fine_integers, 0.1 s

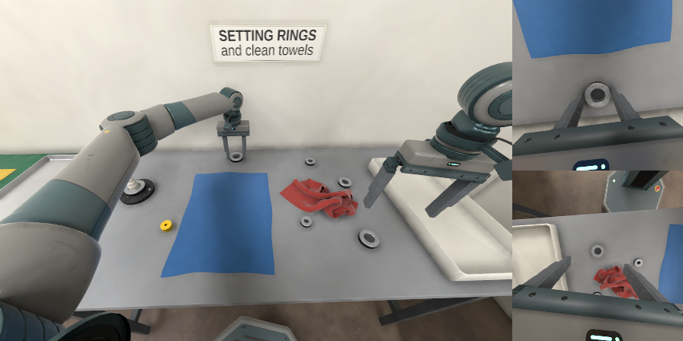R 449 -272 999, 0 0 -100, 0 100 0, 128. L 757 225 838, 0 0 -100, -23 97 0, 63. Base. Camera 137 15 1353, 72 14 -68, 18 -98 0
44914,-27235,99927,-3,-31394,11,12800,75748,22519,83834,3709,-31171,-45,6260,0,0,0

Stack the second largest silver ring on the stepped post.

44917,-27229,99944,-1,-31397,12,12800,75482,22906,84829,3705,-31153,-58,5238,-1,9,3
